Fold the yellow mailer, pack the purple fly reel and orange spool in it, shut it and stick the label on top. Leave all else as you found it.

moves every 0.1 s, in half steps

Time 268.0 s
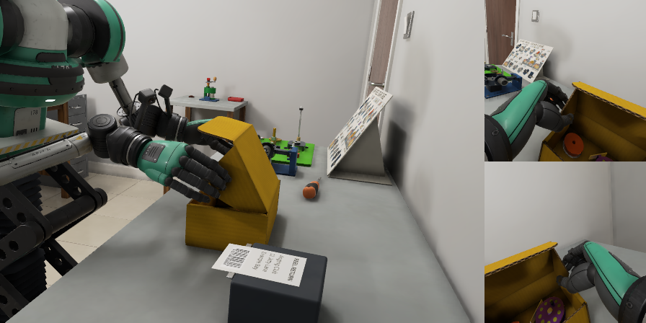C515 R492552419584551520540467415019t516530625i520565626m504563625r487563621l472565609e373557386 L502552467571551451431533435018t515469624i521435626m504437626r488438621l473436609e425557552

R497500500t499499500m500502501r500502500l501502500 L497500503t500501500i500501500m500498500r500497500l500497500
R484494500 L485494504t500501500m500499500
R472488501t500498500i501501500r500502500l500502500 L474488509t500502500i500499500m500498500r500498500l500498500
R465486499500498500500m500501500 L469486516500502500500
R465488490500494500500i500502500m500502500r500501500l500502500 L471486522500506500500t500502500i500498500m500498500r500498500l500499500e493486538
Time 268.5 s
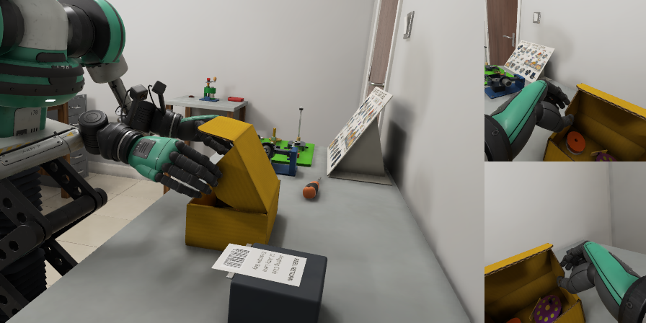C515 R487550418584551520541467415021t515528625i521565626m504565626r487566621l473567609e369556384 L497550469571551451431533436021t515471624i521435626m504435625r488435621l473432609e423557555

R473490468500484500500t500498500i500502500r500502500 L485490539500516500500t500502500m500498500l500498500e495462575
R483492452500476500500 L500494550502524499500e496442600
R489494465500482500500 L501496536502520499500
R495498488500492500500
hold
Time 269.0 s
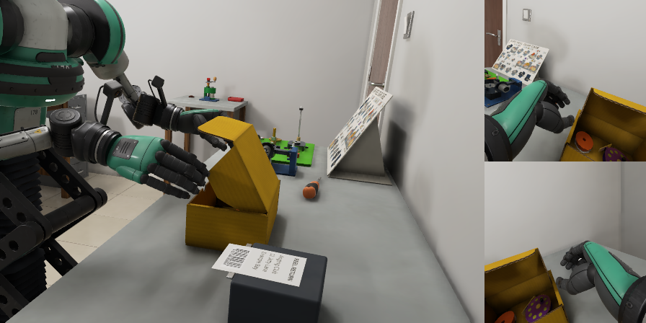C515 R483548412580551531552467421025t515527625i521567626m504566626r487567621l473569609e360545371 L495549477563551442423534446024t515473624i521434626m504433626r488433621l473431609e422547572

R502500499
R500500497501498502500m500501500l499501500 L505500503501500502500t500502500i500498500m500498500r500498500l500498500
R507502486501490507500 L523496515511506507500i500497500r500497500
R512506474502482514500 L542492528523514512500i500498500r500498500
R517508467501478517500 L551490533530518517500t500504500i500496500m500497500r500497500l500497500
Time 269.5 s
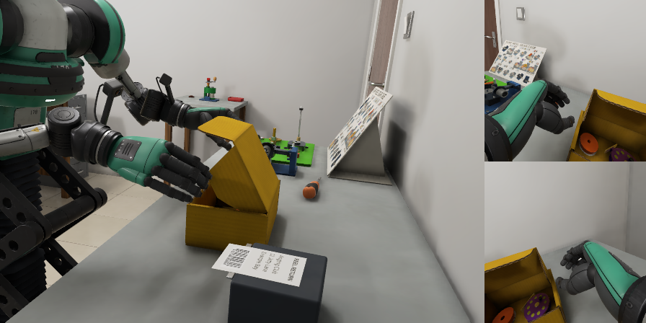C515 R484549409575555537559470425025t515527625i521567626m504567626r487568621l472570609e361540366 L500549480558558443419534452028t515475624i521431626m504431626r488431621l473429609e426543575

R517508467501478517500t500499500i500501500r500501500 L553488531531518518500t500502500i500498500m500498500r500499500l500498500
R517506467501478517500 L549482527530518517500t500505500i500496500m500496500r500496500l500496500
R515506469503476519500m500501500l500501500 L545476519530518517500t500502500i500499500m500499500r500498500l499499500
R515508469503476519500 L540468510530518517500t500505500i500495500m500495500r500495500l499495500e548454501
R515506469503478519500 L534460500528518518500t500501500i500499500m500499500r500499500l500499500
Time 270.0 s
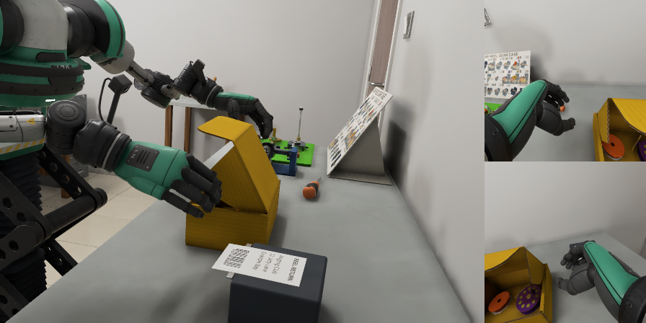C515 R488552402555565552577483439027t515526625i521568626m504568626r487568622l472570609e366522354 L512544486539580454408531476036t515479624i521427626m504428626r488427621l472425609e437530579

R515506471503478519500 L526452491528518518500t500505500i500495500m500494500r500495500l500494500
R516506479501478517500t500499500i500501500r500501500l500501500 L519448482530518517500t500501500i500499500m500499500r500499500l500499500
R515502490501478517500 L511448473530518517500t500506500i500494500m500494500r500494500l500494500
R513500502503478519500m500501500 L503452466530518517500t500501500i500499500m500499500r500499500l500499500
R510498518503476519500 L490456461530518517500t500506500i500494500m500494500r500494500l500494500
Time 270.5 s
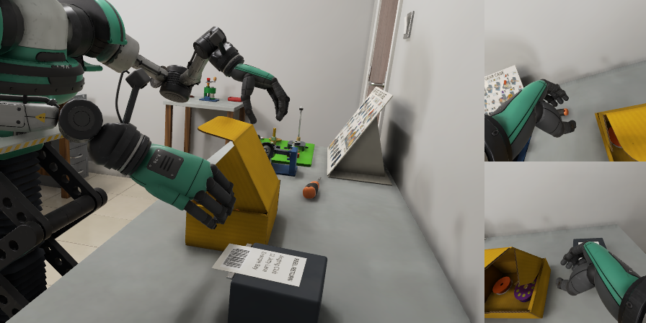C515 R491554398533571562590497456028t515525625i521569626m504568626r487569622l472571609e373513351 L516532481519594473402519498048t515484624i521422626m504421626r488421622l472419610e453524568

R509498529501476517500 L481462456530518517500t500502500i500499500m500499500r500499500l500499500
R511504538502480514500 L477466451527518516500t500507500i500494500m500494500r500494500l500496500
R515512542500484513500 L475470445526516515500t501502500i500499500m500499500r500499500l500500499
R524524550501490507500 L474480438521514516500t501506500i500494500m500494500r500494500l501497500
R527532553 L473490428517510517500t500502500i500498500m500498500r500498500l500497500
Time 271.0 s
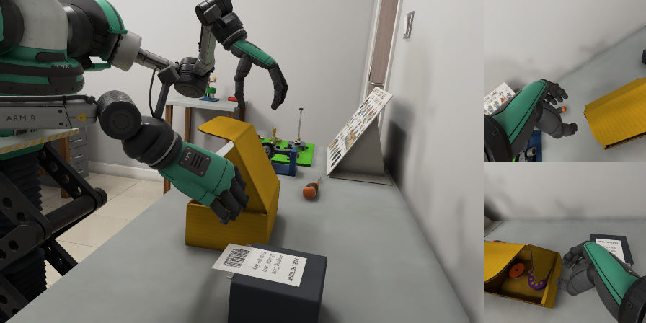C515 R494556408513573567595509471029t515525625i521569626m504569626r487569622l472571609e384520354 L510524469502600495401503516057t515489625i521417626m504417626r488417622l473416609e466517548

R518532543 L471504417513506518500t500506500i500494500m500494500r500494500l500494500
R509524526 L469512408509504516500t500503500i500498500m500498500r500497500l500497500e520480412
R502522512e508506504 L467518402506502516500t500506500i500494500m500494500r500494500l500495498e516470420
R500518503 L471520407503500516500e509472424
R498514501 L481514440501500510500
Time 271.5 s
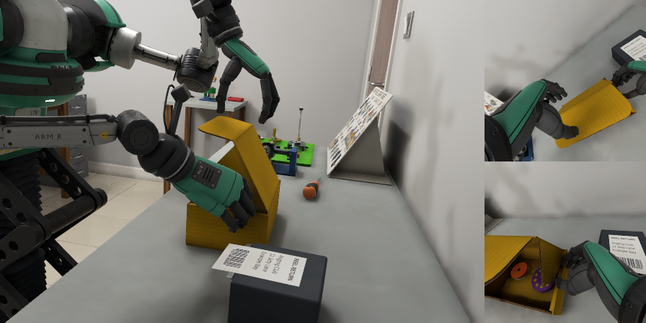C515 R497562414514573567595509471029t517525625i521569626m504569626r487569622l472571609e388524357 L501527445486599504403486519072t515496625i521410626m504410626r487409622l473410609e471510525

L495506478
R498512504498500501500t496500500
hold
Rt495500500 L501500502
Rt494500499
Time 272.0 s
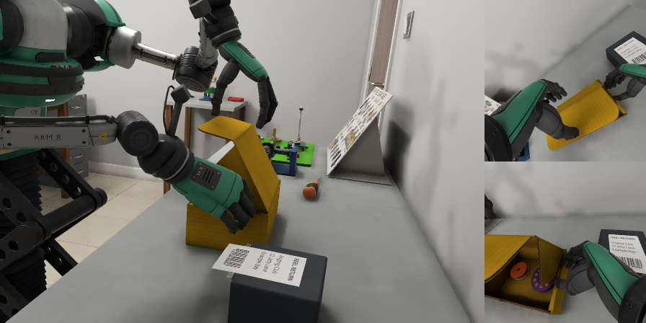C515 R497562414513573567595509471029t518525625i521569626m504569626r487569622l472571609e388524357 L500528442485599503403485519074t515497625i521409626m504409626r487408622l473410609e471510523

Rt493500499
Ri500501499 L503500500
R498510504t492500500
Ri500501500 L503500500
Rt492500500
Rt492500500
L497512503
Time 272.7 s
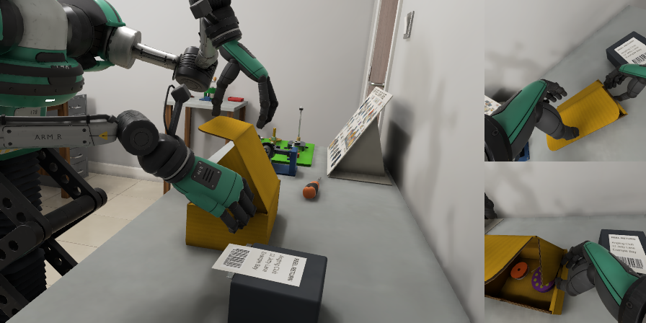C515 R497562414513573567595509471029t517525624i521570625m504569626r487569622l472571609e388524357 L500528443485599503403485519074t515497625i521409626m504409626r487408622l473410609e471510523

Rt491500499i500499500 L490532506
L485550507500500497500
L485558504498500491500
Rt491500500 L487552503496500485500t500499500i500498500l499497499
L493536501496500480500t500494501i500501500m500502500
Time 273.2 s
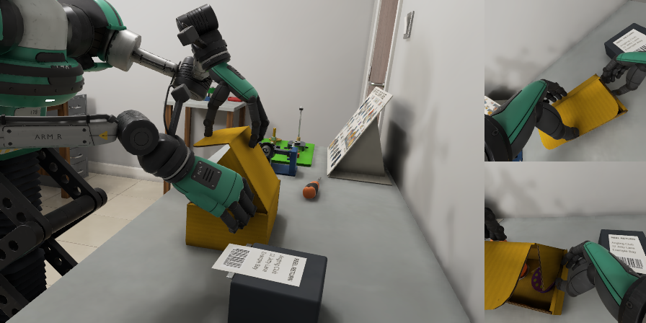C515 R497562414514573567595509471030t516524624i521569625m504569626r487569622l472571609e388524357 L497539444491600502402491519075t515498624i521408626m504408626r487408622l473410609e469518528

L497526500495500475500t500486500i500505500m500504499r500501500
Rt491500500 L500526500496500474500t501475499i499511500m500506499
Rt491499500 L501530502495500475500t501477498i500510500m500506499r500505500l499502501
L503538500496500477500t501489499i500505500m500503500r500504500
L506540500496500477500t500495499i500507499m500507500r500507500l500505500
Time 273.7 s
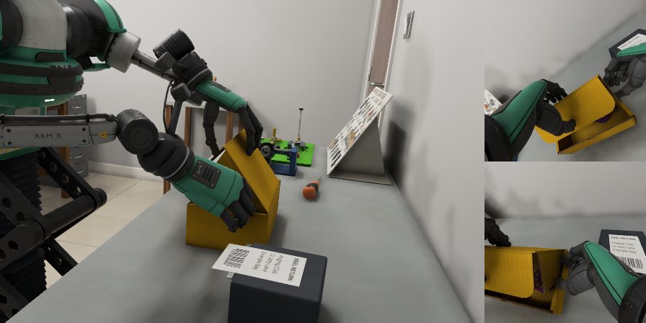C515 R497562414513573567595509471028t515526624i521569625m504569626r487569622l472571609e388524357 L497545444514599497403514519052t515481624i521414626m504414624r488412622l472411609e467522533

L503536500496500480500t500502500i500505500m500505501r500509500l500509500e493510516
Rt492498499 L498532501497500481500t500502500i500503500m500503500r500503500l500502500
Rt492497499 L500520500496498480500t500498500i500497501m500497500r500496500l499495500
L503514500497498484500t500497500i500495500m500495499r500492500l500493500
Lt500499500i500496500m500496500r500495500
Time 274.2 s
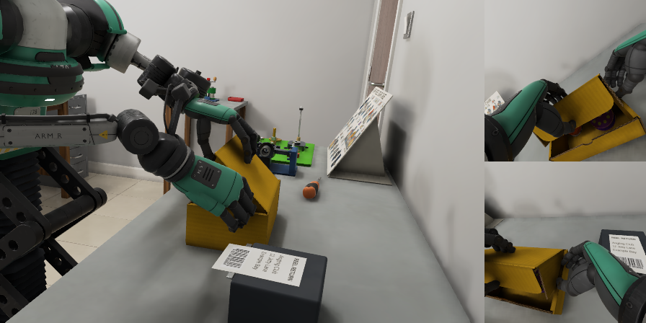C515 R497562415513573567595509471029t515525624i521569625m504569626r487569622l472571609e388524357 L497551444532595494407533518053t515483624i521415626m504415625r488414622l472411609e465524536

L506506500t500499500i500499500m500499500r500499500l500501500
L504504499500500500500i500501500m500501500r500503500
Rt492498500 Li500503500m500503500r500504500l500502500
L501510502499500493500i500504500l500503500
L495520504497500481500t501498500l500503500
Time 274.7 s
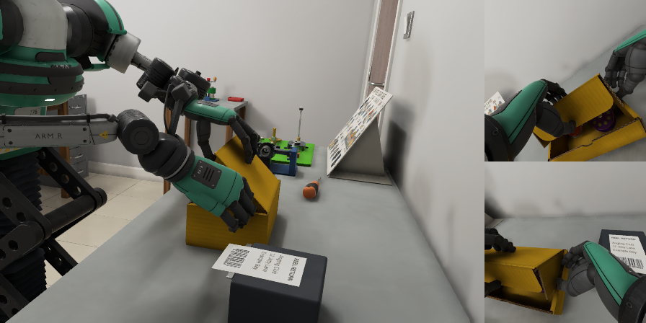C515 R497562415513573567595509471029t515525624i521569625m504569626r487569622l472571609e388524357 L497551444534594493408535518053t515484624i521415626m504415625r488415622l473417611e465525537

L490528503495498473500m500501500l499498499
Rt492497500 L488532502494498471500i500503500l499495498
L490528501496500480500t500496500i500504500m500503500r500501500l498495498
Rt492497500 L493518501499500493500i500505500l499496498
Rt492497501 L497512500501500504500t501494500i500507500m500504500r500502500l499498499
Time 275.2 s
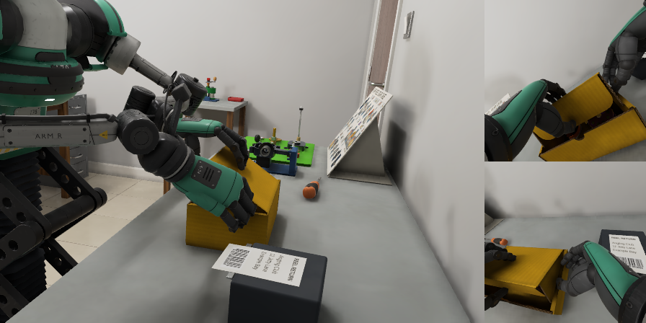C515 R497562415513573567595509471029t515525624i521569625m504569626r487569622l472571609e388524357 L494557444551585490416552516052t515483624i521416626m504416625r488416622l473419611e462529538

L497510500502500512500t501493500m500505500l499497499e504496499
R497500490 L497508500503500516500t501494500i500506500m500503500r500499500l499496498
R495474470497500500500 L496506501504500520500r500499500l499495498
R501454452491502492500t498498500i500501501r500501500 L496504501507500523500t500497500i500504500m500500499r500497500
R507456447481506484500t506501499i500501500 L493504501505500525500l499495499
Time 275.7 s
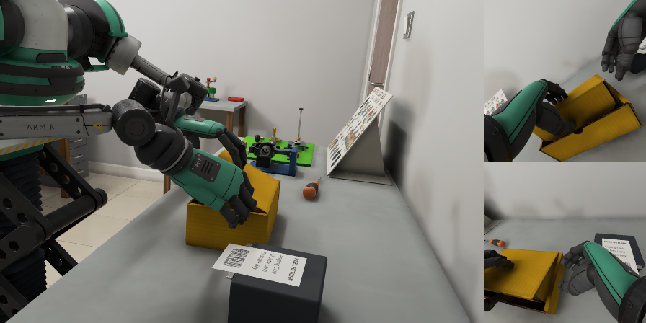C515 R497557409515575565595507471032t508522625i521569625m504569626r487570622l472571609e386521355 L493558445539592493410540518051t516483625i521417626m504417625r488416622l474419611e463528538

R513470447475508479500 L493502501505500527500t500496499l499497499
R520478449473510478500t505502500 L496504501506500532500t500497499i499504500m500501500r500498500l499494499
R523482449472510476500 L496506501507500533500
R521484448471510475500 L496506501507500533500t500499499i499503499m500500501r500498500l500496499e505492490
R517484449471510475500 L496508501505500527500t500501499
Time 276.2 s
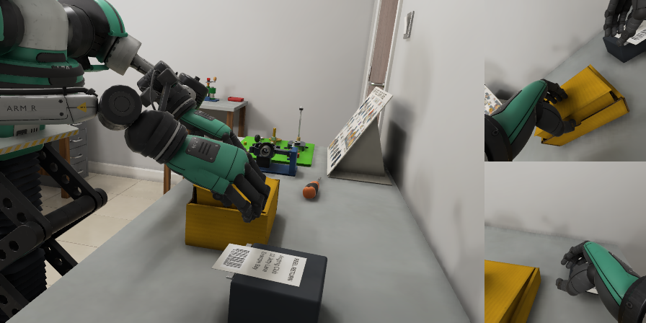C515 R502552394536583543591479464030t514524625i521570625m504569626r487570622l472571609e382518353 L491559445513599498403513519051t516481624i520416626m504415624r487413622l473413610e464528536

R512488456471510478500 L496510501504500517500t500502500m500499500l500499500
R503494463471512478500 L496516501502500509500t500503501i500501500
R490500469471512475500 L498518501501500504500t500503501
R473506478471510475500t501499499m500501499l500501500 L498518501501500504500i501501501
R460510487469510476500 L498514501i501500501m500499500
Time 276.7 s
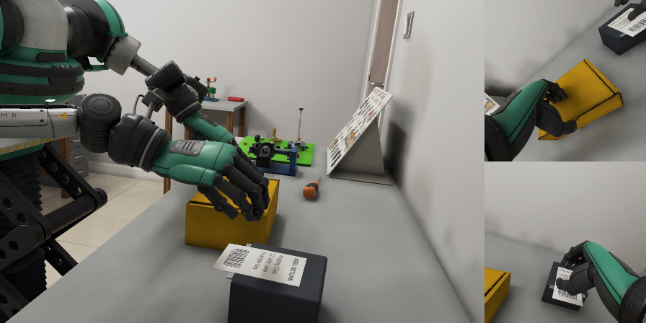C515 R502550384557581517580451465030t515524625i521570625m504569626r487570622l472572609e376521353 L490562445504600499402504519055t516485625i520416625m504414624r487412622l473412609e463528535

R451516495469510476500t500499500m500501500 L500510500
R443520501469510476500e445518510 L500506500i501500500
R439522502469510476500e445516513
R439524502469510476500e448516516 Li500499500
R443526501472510476500e455520518
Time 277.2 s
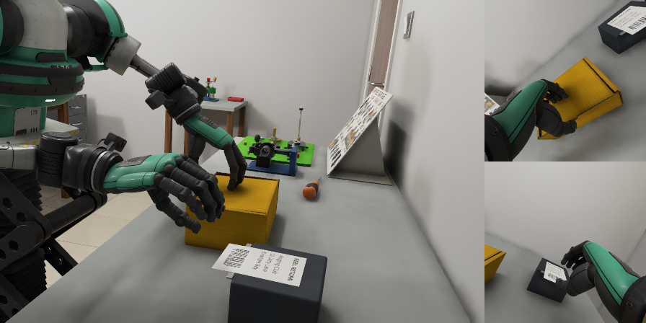C515 R488554382573567491564427476031t515523625i521570625m504570626r487570622l472572609e361525356 L489563445504600499402504519055t516485625i521416626m504413624r487412622l473412609e463528535

R453526500475510479500
R473530496481508484500 Li500499500
R498534494487504490500
R516538491492502494500 Li501498500
R531538490
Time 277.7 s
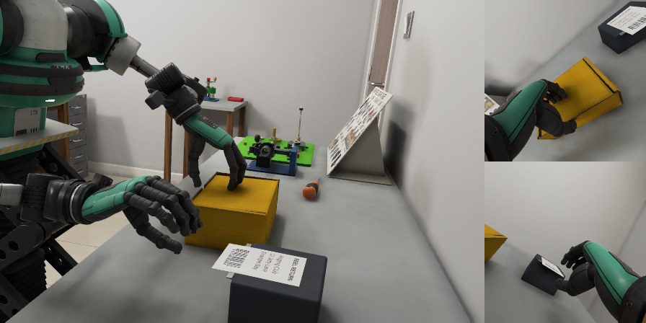C515 R483561381581555477552416485031t515523625i521570625m504570626r487570622l472572609e357533362 L489563445504600499402504519056t516485625i521415626m504413624r487412622l473412609e463529535

R529530491 Li501498501
hold
R503504500
Li501497500
L502506499
hold
R502500499 Li501497500
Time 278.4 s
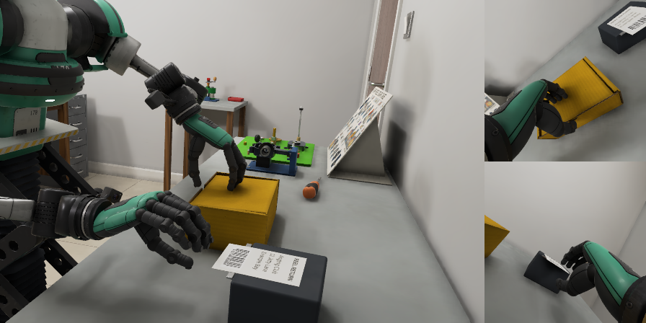C515 R487565380581554477552416485031t515523625i521570625m504570626r487570622l472572609e359537364 L489563445504600499402504519056t516485625i521415626m504413624r487412622l473412609e463529535

Li501496500
hold
Li501496499
hold
hold
hold
Li500496500
hold
hold
Li501497501
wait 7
Li500497500
hold
hold
hold
hold
Li501497499
hold
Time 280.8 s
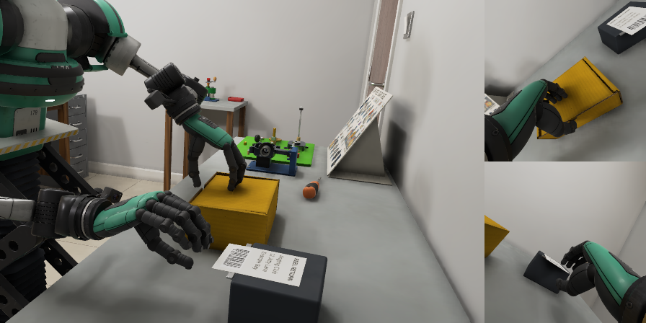C515 R487565380581554477552416485031t515523625i521570625m504570626r487570622l472572609e359537364 L489563445504600499402504519056t516485625i521414626m504413624r487412622l473412609e463529535

hold
hold
hold
hold
Li500497501
hold
hold
hold
hold
Li501497500
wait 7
Li501498500
hold
hold
hold
hold
Li500497499
hold
hold
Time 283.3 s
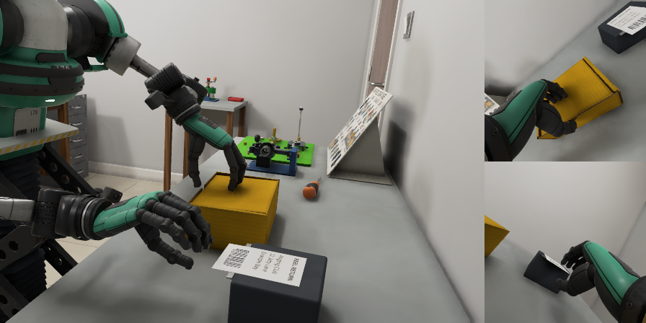C515 R487565380581554477552416485031t515523625i521570625m504570626r487570622l472572609e359537364 L489563445504600499402504519056t516485625i521414625m504413624r487412622l473412609e463529535

hold
hold
Li501498501
hold
hold
hold
hold
hold
hold
hold
Li500498500
hold
hold
hold
hold
hold
hold
hold
hold
hold
Li501498500
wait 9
R525502492t500502500i500499500m500498500r500498500l500498500
R548502485501502502500t500505499r500497500l500497500
R546500487t501509498i500497499m500498499
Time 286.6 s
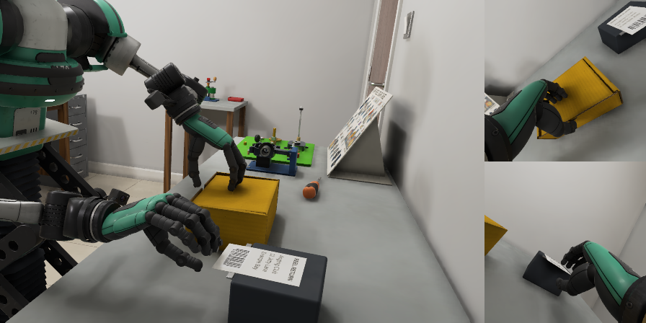C515 R492566378580555476552416484029t515525625i521569625m504569626r487569622l472571609e363540365 L489563445504600499402504519057t516485625i521414626m504413624r487412622l473412609e463529535

R532500491t500503500i500496500m500496500r500497500l500497500 Li500499500
R523500493t500502500i500499500m500499500
R520500493t500498501m500499500
Rt500501500i500501500m500499500
R504500499t500505499i500497500m500498500
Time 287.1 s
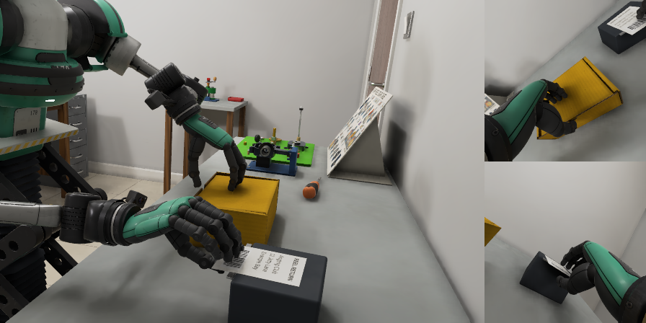C515 R498565377580555476553416484023t515529624i521567625m504567625r487566622l472568609e367542367 L489563445504600499402504519056t516485625i521414626m504413624r487412622l473412609e463529535

Rt500501500i500501500m499500500
Rt500504499i500498500m500499500r500496500l500495500
Rt500499501m500498500r500498500l500497500
Rt500502500i500496500m500495500r500495500l500494500
Rt500502501i500496500m500495500r500495500l500494500
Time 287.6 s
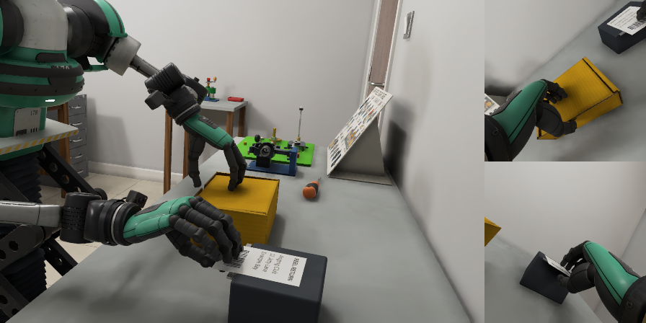C515 R498565377580555476553416484017t515532624i521565625m504564625r487563622l472564609e367542367 L489563445504600499402504519056t516485625i521414626m504413624r487412622l473412609e463529535

Rt500504500i500496500m500495500r500495500
Ri500496500m500495500r500495500l500494500
Rt500504500i500496500m500495500r500495500l500494500
Rt500504500i500496500m500495500r500495500l500494500
Rt500504500i500496500m500495500r500495500
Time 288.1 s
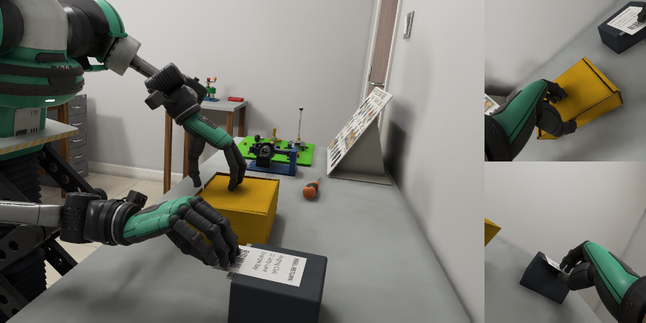C515 R498565377580555476552416484006t515537624i521558625m504557626r487555622l472555610e367542367 L489563445504600499402504519056t516485625i521414626m504413624r487412622l473412609e463529535

Rt500504500i500496500m500500499r500496500
Rt499500500i500496500m500500499
Ri500495500r500499499
Rt500505498i500499499m500497499r501498499l500499500
Rt501510497i500498498m500496499
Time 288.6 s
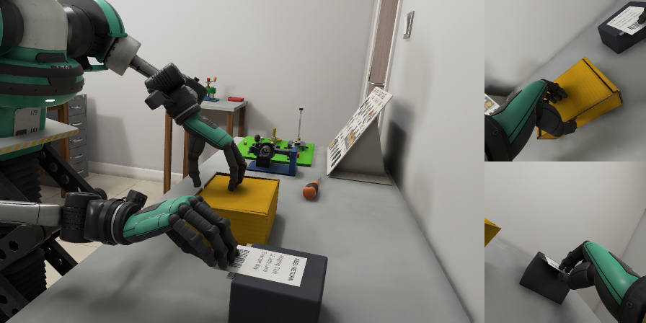C515 R498565377580555476552416484004t515537625i521555626m504556625r487553622l472553610e367542367 L489563445504600499402504519056t516485625i521414626m504413624r487412622l473412609e463529535

Rt502515495i499496497m500495498
Rt501513496i499495498
R502502499t501511496r500497499
R502496499t501509497i500495498m501494498e502492493 Li501499501
R502490499r500496498
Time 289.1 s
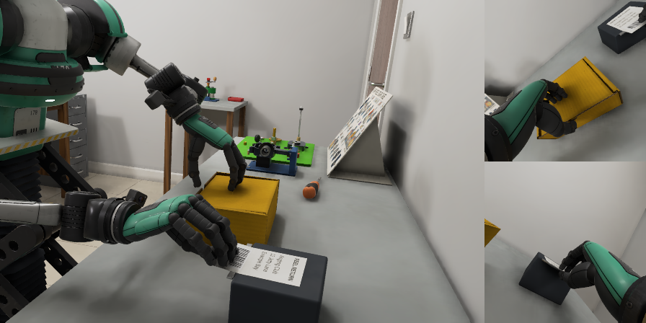C515 R498564377580555476552416484000t515541624i521555625m503555625r487553622l472552610e367542367 L489563445504600499402504519056t516485625i521414626m504413624r487412622l473412609e463529535

R502486499i500495498
R498482501500500500500
R496478501
R493476504r501500500
R494474502 Li500498499
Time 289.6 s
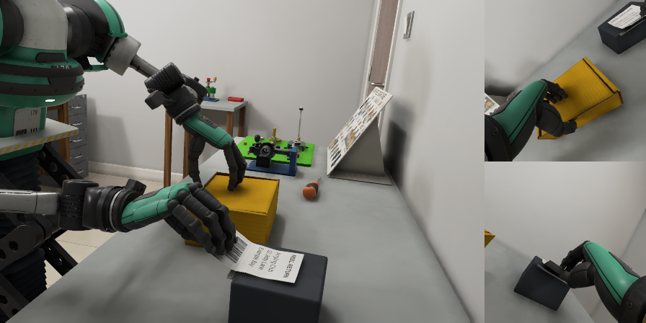C515 R497560377580555476553416484000t516542623i521554624m504553625r488550620l472552610e366539365 L489563445504600499402504519056t516485625i521415627m504413624r487412622l473412609e463529535

R496478501
hold
hold
hold
hold
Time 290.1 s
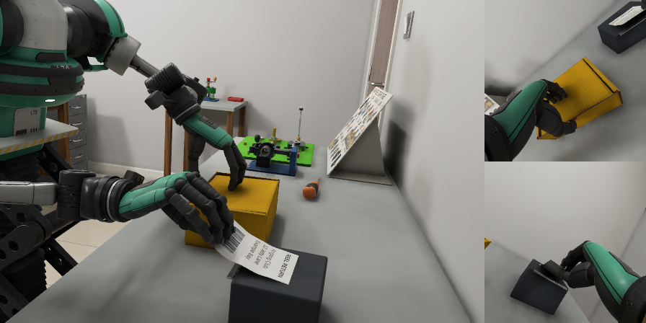C515 R496557377580555476553416484000t516542623i521554624m504553625r488550621l472552610e366538364 L489563445504600499402504519056t516485625i521414625m504413624r487412622l473412609e463529535

hold
hold
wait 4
Li501499501
hold
hold
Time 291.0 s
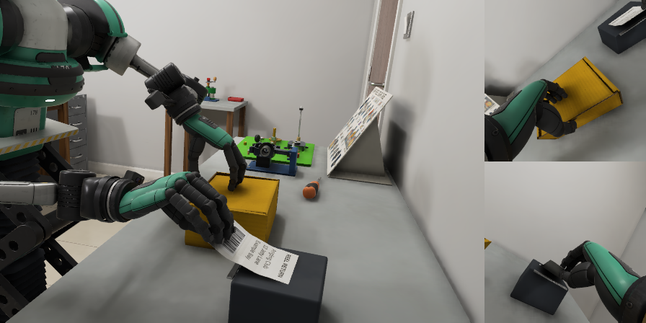C515 R496557377580555476552416484000t516542623i521554624m504553625r488550621l472552610e366538364 L489563445504600499402504519056t516485625i521414626m504413624r487412622l473412609e463529535

hold
R499468498t501506498m500496498r499501500 L503476500501502502500t500499500i500501500m500502500r500501500l500501500
R496436501 L505450503501506502500t500498500i500502500m500503500r500503500l499500500
R494422505e502458472 L513446512500518500500t500502500
R494426508e505460475 L521466522500528500500t499505500i500498499m500502501l500498499
